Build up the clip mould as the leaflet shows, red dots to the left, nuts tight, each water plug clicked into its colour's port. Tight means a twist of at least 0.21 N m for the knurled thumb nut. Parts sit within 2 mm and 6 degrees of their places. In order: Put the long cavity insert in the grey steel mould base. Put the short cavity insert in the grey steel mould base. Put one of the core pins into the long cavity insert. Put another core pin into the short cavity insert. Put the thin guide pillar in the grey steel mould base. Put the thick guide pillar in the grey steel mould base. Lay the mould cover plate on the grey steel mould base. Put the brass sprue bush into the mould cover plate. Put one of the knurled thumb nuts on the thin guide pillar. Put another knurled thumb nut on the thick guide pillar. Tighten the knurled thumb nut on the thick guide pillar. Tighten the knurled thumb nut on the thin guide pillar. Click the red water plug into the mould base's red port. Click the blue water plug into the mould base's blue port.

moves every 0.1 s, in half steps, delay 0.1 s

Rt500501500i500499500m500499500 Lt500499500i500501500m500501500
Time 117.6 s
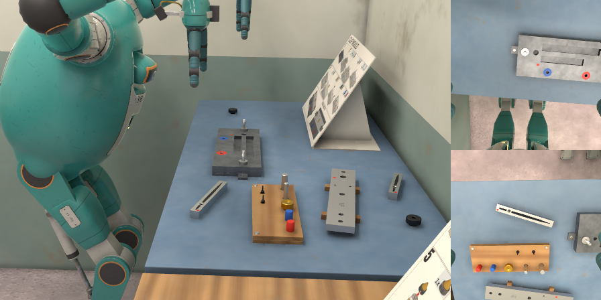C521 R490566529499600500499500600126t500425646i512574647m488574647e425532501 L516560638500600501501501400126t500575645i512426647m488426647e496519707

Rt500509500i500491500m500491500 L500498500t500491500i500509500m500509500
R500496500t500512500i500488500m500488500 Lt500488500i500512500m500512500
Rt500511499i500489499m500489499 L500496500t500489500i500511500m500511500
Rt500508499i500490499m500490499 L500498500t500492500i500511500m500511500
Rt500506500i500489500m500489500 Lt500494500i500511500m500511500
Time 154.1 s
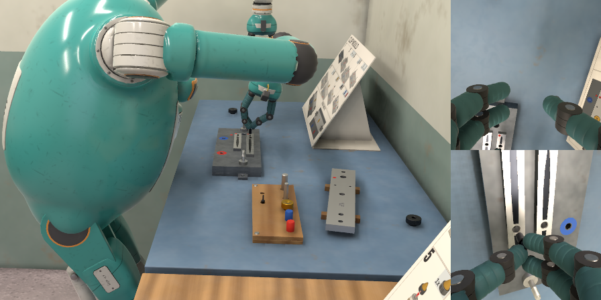C521 R524620617470594514405470501000t500493645i512506647m488503646e541562535 L530589671501600500600499508030t500524645i512478647m488478647e460529694

R501502497
hold
hold
R498508501498500496500
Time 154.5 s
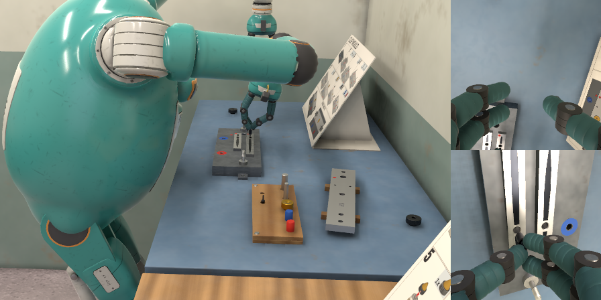C521 R524620617470594514405470500000t500493645i512506647m488503646e541562534 L530589671501600500600499508030t500524645i512478647m488478647e460529694

R497516499497500493500
R497516499
R500514500496500497500
R500516500
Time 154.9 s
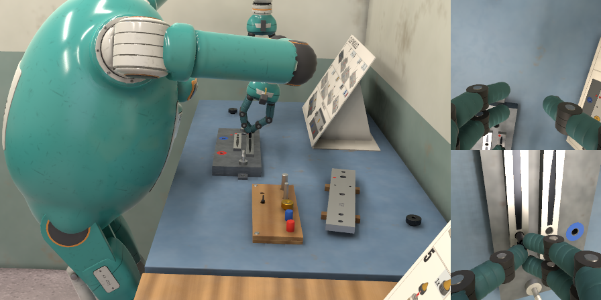C521 R524623617474596513404473501000t500493645i512506647m488503646e541562535 L530589671501600500600499508030t500524645i512478647m488478647e460529694

R498516501500500500500
hold
hold
hold
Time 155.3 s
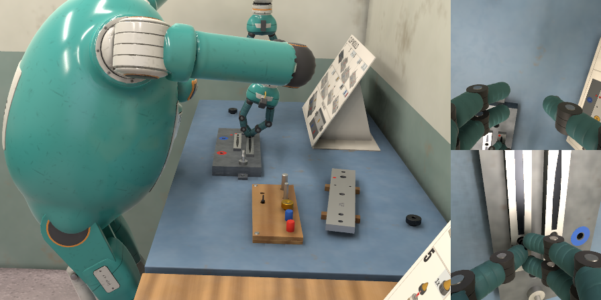C521 R524626617474596512404473501000t500493645i512506647m488503646e541564536 L530589671501600500600499508030t500524645i512478647m488478647e460529694

Rt500502499
Rt500501500i500499500m500499500
Rt500499500i500501500m500501500
Rt500498500i500502500m500502500
Rt500496500i500504500m500504500
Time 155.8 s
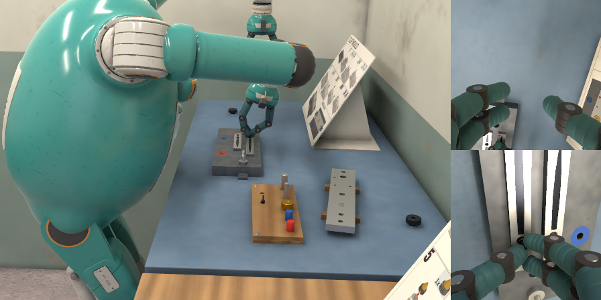C521 R524625617474596512404473501000t500493645i512506647m488504646e541563536 L530589671501600500600499508030t500524645i512478647m488478647e460529694

Rt500495500i500505500m500505500
Rt500493500i500505499m500507500
Rt500493501i500503500
Rt500493501i500502500
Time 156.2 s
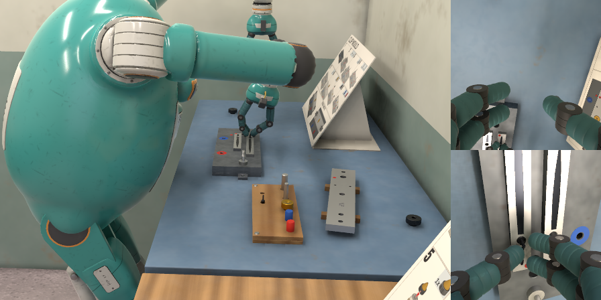C521 R524625617474596512404473501004t500489644i512511647m488509646e541563536 L530589671501600500600499508030t500524645i512478647m488478647e460529694

Rt500494501m500502500
Rt500500501
Rt500503500
hold
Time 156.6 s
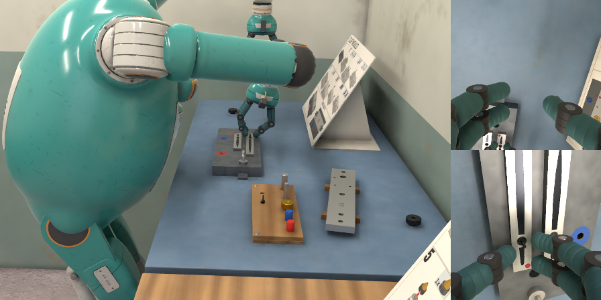C521 R524626617474596512404473501013t500483645i512513647m488512646e541564536 L530589671501600500600499508030t500524645i512478647m488478647e460529694

hold
R500476500
R501452493500496500500t500499500i500501500m500501501
R501446462500482496500
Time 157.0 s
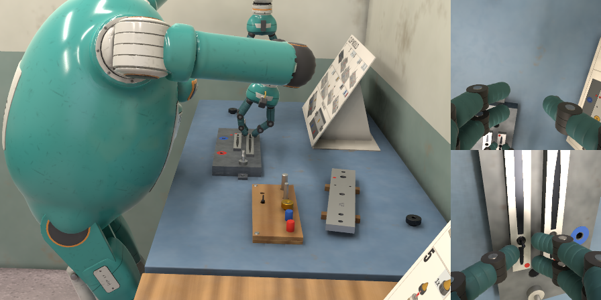C521 R524624617474596512404473501010t500486645i512513647m488513646e541563536 L530589671500600500600499508030t500524645i512478647m488478647e460529694

R503456423499464494500m500501500
R502474390498450492500
R503490372498440492500
R504500365497436495500
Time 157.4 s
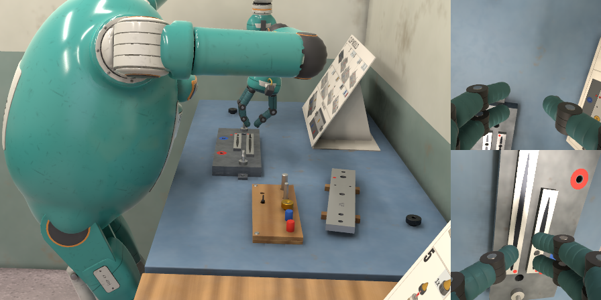C521 R524614602476597506405478479012t500485646i512514647m488513646e545556525 L530589671501600500600499508030t500524645i512478647m488478647e460529694

R503502363496434497500
R501502364495434498500
R501502364496434500500
R503500363495434503500
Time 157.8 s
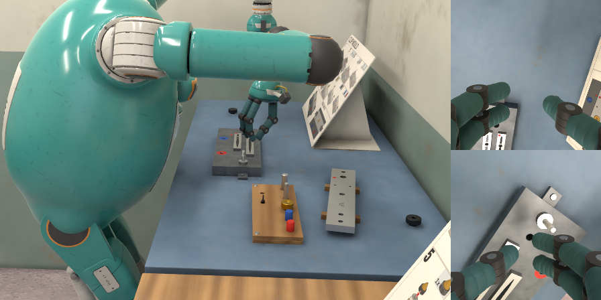C521 R525614573479598494424480438012t500485646i512514647m488514646e548555504 L530589671501600500600499508030t500524645i512478647m488478647e460529694

R503502363494436505500
R504502365492436506500
R504504365493436508500
R504510374493440508500
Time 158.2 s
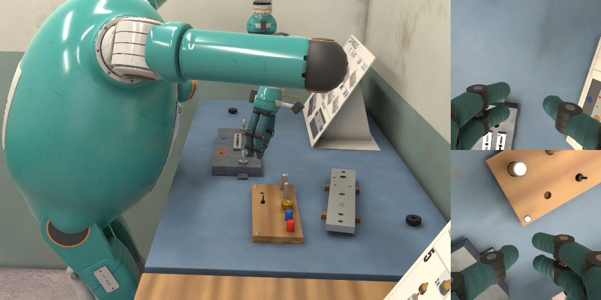C521 R525615548482597483456477413012t500485646i512514647m488514646e546553482 L530589671501600500600499508030t500524645i512478647m488478647e460529694

R501520391493448508500
R499534429495466507500
R500544469497484504500e491514482
R500532491
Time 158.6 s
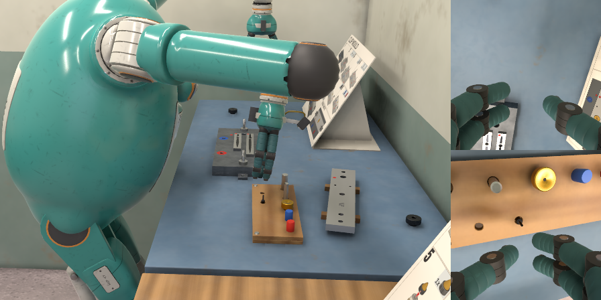C521 R526619521486595472497471404012t500485646i512514647m488514646e539552465 L530589670501600500600499508030t500524645i512478647m488478647e460529694

hold
hold
hold
hold
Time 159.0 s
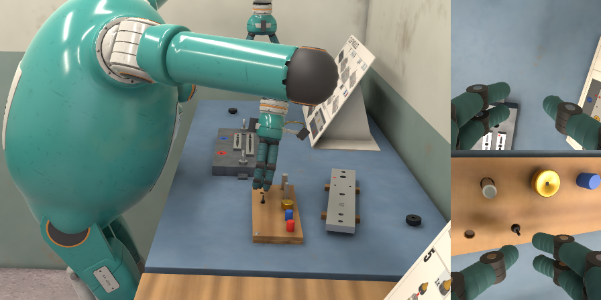C521 R526623520486595471500470405012t500485646i512514647m488514646e539554464 L530589671501600500600499508030t500524645i512478647m488478647e460529694

R503514501
R503528501
R500532500
R498526501
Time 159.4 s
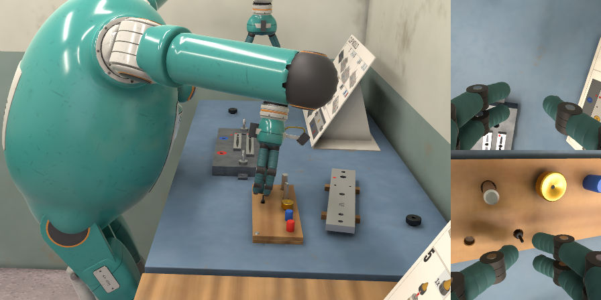C521 R526626520486594471499470405012t500485646i512514647m488514646e539556465 L530589671501600500600499508030t500524645i512478647m488478647e460529694

R498516501
hold
hold
R501500497
Rt500504500i500495500m500496500
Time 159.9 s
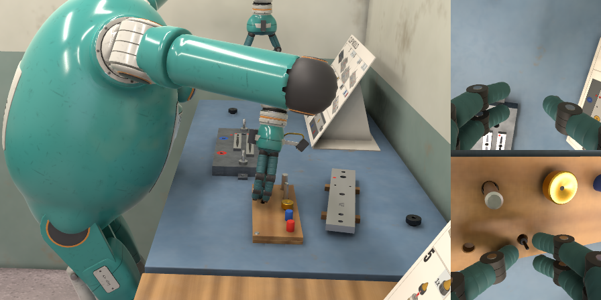C521 R526629520486595471499470405012t500485645i512514647m488514646e539558465 L530589671501600500600499508030t500524645i512478647m488478647e460529694

R502500499t500505500
Rt500505500i500495500m500495500
Rt500505500i500494500m500495500
Rt500505500i500495500m500495500
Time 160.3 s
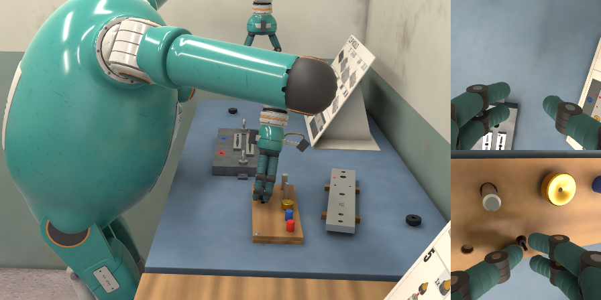C521 R526629520486595471499470405004t500489645i512509647m488510646e539558465 L530589671501600500600499508030t500524645i512478647m488478647e460529694

Rt500504500i500496500m500495500
Rt500503498i500497498m500498499
hold
Rt500504498i500495498m500498499
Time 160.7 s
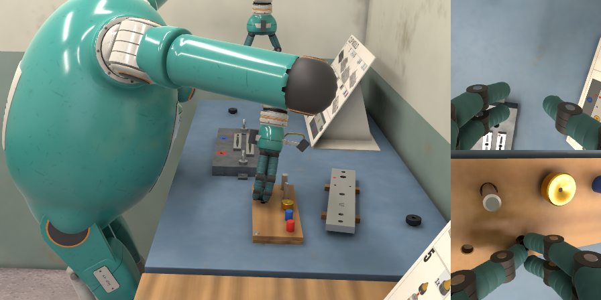C521 R526629520486595471499470405000t500493646i512506647m488505646e539558465 L530589671501600500600499508030t500524645i512478647m488478647e460529694

Ri500496499
Rt500503500
hold
Rt500503499
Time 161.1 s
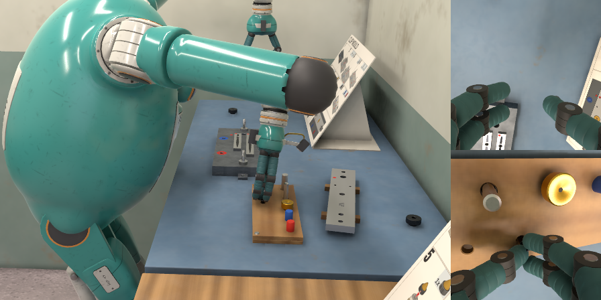C521 R526629520486595471499470405000t500494645i512505647m488504646e539558465 L530589671501600500600499508030t500524645i512478647m488478647e460529694

hold
hold
Rt500501500i500498500m500499500
Rt500499500i500499500m500499500
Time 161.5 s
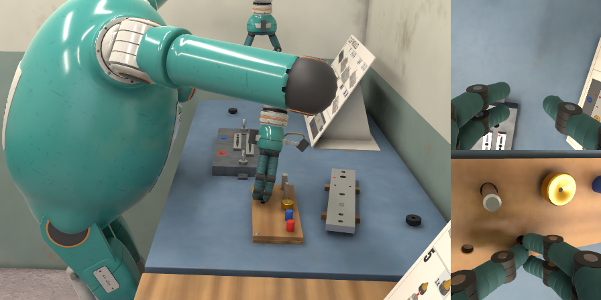C521 R526629520486595471499470405000t500494645i512505647m488504646e539558465 L530589671501600500600499508030t500524645i512478647m488478647e460529694

Rt500498500i500501500m500502500
Rt500497500i500503500m500503500
Rt500496500i500504500m500505500
Rt500493500i500508499m500508500
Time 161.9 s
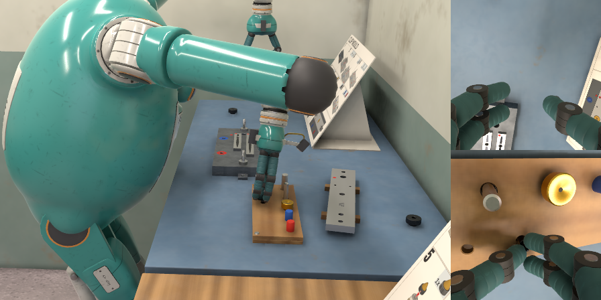C521 R526629520486595471499470405000t500492646i512506647m488505646e539558465 L530589671501600500600499508030t500524645i512478647m488478647e460529694

Ri500506499
hold
Rt500499500m500502501
hold
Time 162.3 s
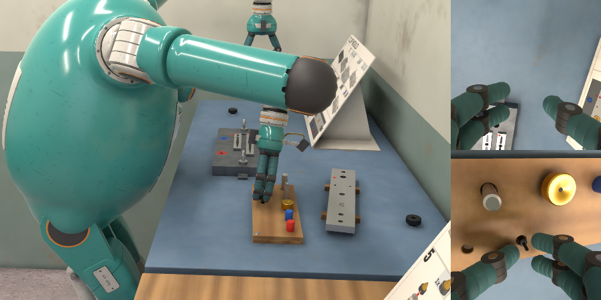C521 R526629520486595471499470405011t500485646i512514646m488513646e539558465 L530589671501600500600499508030t500524645i512478647m488478647e460529694

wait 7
Rt500504500i500496500m500495500
R499500498t500505500m500494500
Rt500505500i500496500m500494500
Rt500505500i500495500m500494500
Rt500505500i500495500
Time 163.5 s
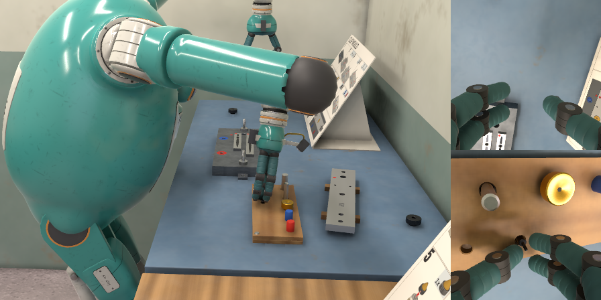C521 R526629520486595471499470405004t500489646i512511646m488509647e539558465 L530589671501600500600499508030t500524645i512478647m488478647e460529694

Rt500504500i500495500
Rt500502499i500499500m500497499
Rt500503498i500498498m500497498
Rt500504498i500497498m500496498
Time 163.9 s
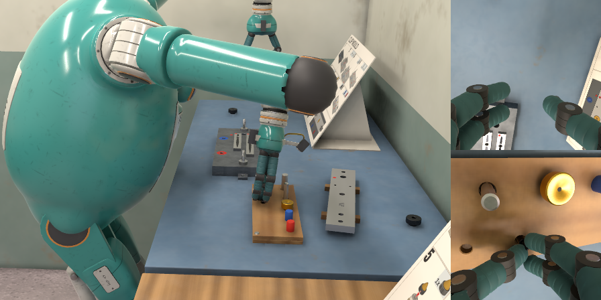C521 R526629520486595471499470405000t500493646i512507647m488505647e539558465 L530589671501600500600499508030t500524645i512478647m488478647e460529694

Ri500497499
hold
hold
R500476500
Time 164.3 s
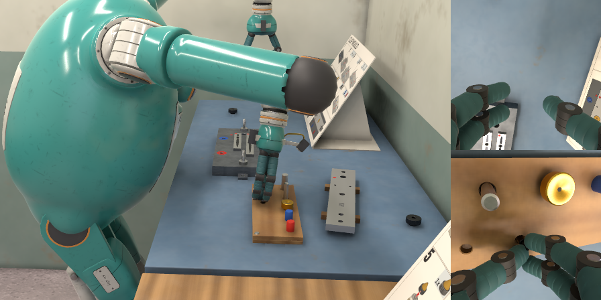C521 R526629520486595471499470405000t500494645i512507646m488503646e539558465 L530589671501600500600499508030t500524645i512478647m488478647e460529694

R500448504500496500500
R498422528504484503500
R493416554508466503500
R489440592514442502500e535476581
